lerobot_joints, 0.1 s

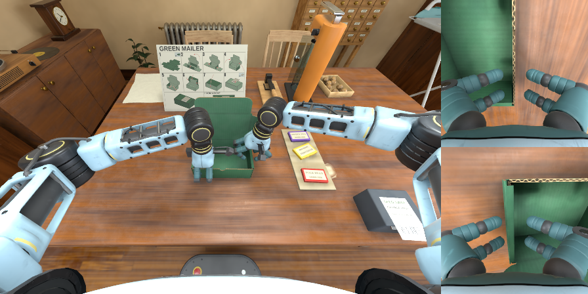R joints 89 38 -104 97 92 -67 -32, 482 -105 50, 1 17 -98, 1 98 17, 32, tips 19 -24 108, 19 24 109, -19 24 109, -19 -24 109. L joints 68 28 -79 105 71 -94 74, 417 51 58, 0 -1 -100, -100 2 0, 29, tips 19 23 109, 19 -23 109, -19 -23 109, -19 23 109. Torso joints 625. Base. Head 0 52. Camera 130 0 558, 62 0 -79, 0 -100 0
{"right_j1.pos": 89.3, "right_j2.pos": 37.9, "right_j3.pos": -103.8, "right_j4.pos": 97.1, "right_j5.pos": 92.4, "right_j6.pos": -66.9, "right_j7.pos": -31.6, "right_grip.pos": 28, "right_thumb_x.pos": 18.6, "right_thumb_y.pos": -24.0, "right_thumb_z.pos": 108.5, "right_index_x.pos": 18.6, "right_index_y.pos": 23.8, "right_index_z.pos": 108.8, "right_middle_x.pos": -18.6, "right_middle_y.pos": 23.7, "right_middle_z.pos": 109.1, "right_ring_x.pos": -18.6, "right_ring_y.pos": -23.7, "right_ring_z.pos": 108.8, "left_j1.pos": 67.9, "left_j2.pos": 28.0, "left_j3.pos": -79.2, "left_j4.pos": 105.4, "left_j5.pos": 71.3, "left_j6.pos": -94.4, "left_j7.pos": 73.6, "left_grip.pos": 26, "left_thumb_x.pos": 18.6, "left_thumb_y.pos": 22.9, "left_thumb_z.pos": 109.0, "left_index_x.pos": 18.6, "left_index_y.pos": -22.8, "left_index_z.pos": 108.9, "left_middle_x.pos": -18.6, "left_middle_y.pos": -23.3, "left_middle_z.pos": 108.6, "left_ring_x.pos": -18.6, "left_ring_y.pos": 23.0, "left_ring_z.pos": 108.8, "t1.pos": 624.7, "forward.pos": 0.0, "left.pos": 0.0, "turn_left.pos": 0.0, "pan.pos": 0.1, "tilt.pos": 51.7}

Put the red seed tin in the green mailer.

{"right_j1.pos": 92.6, "right_j2.pos": 38.1, "right_j3.pos": -100.9, "right_j4.pos": 97.8, "right_j5.pos": 96.0, "right_j6.pos": -71.8, "right_j7.pos": -31.8, "right_grip.pos": 29, "right_thumb_x.pos": 18.6, "right_thumb_y.pos": -24.1, "right_thumb_z.pos": 108.1, "right_index_x.pos": 18.6, "right_index_y.pos": 24.5, "right_index_z.pos": 108.8, "right_middle_x.pos": -18.6, "right_middle_y.pos": 24.0, "right_middle_z.pos": 108.5, "right_ring_x.pos": -18.6, "right_ring_y.pos": -23.6, "right_ring_z.pos": 108.9, "left_j1.pos": 70.6, "left_j2.pos": 27.9, "left_j3.pos": -76.4, "left_j4.pos": 106.7, "left_j5.pos": 74.9, "left_j6.pos": -98.3, "left_j7.pos": 74.4, "left_grip.pos": 26, "left_thumb_x.pos": 18.6, "left_thumb_y.pos": 22.8, "left_thumb_z.pos": 109.1, "left_index_x.pos": 18.6, "left_index_y.pos": -22.9, "left_index_z.pos": 108.7, "left_middle_x.pos": -18.6, "left_middle_y.pos": -23.5, "left_middle_z.pos": 108.5, "left_ring_x.pos": -18.6, "left_ring_y.pos": 23.0, "left_ring_z.pos": 108.8, "t1.pos": 625.1, "forward.pos": 0.0, "left.pos": 0.0, "turn_left.pos": 0.0, "pan.pos": 0.1, "tilt.pos": 51.7}
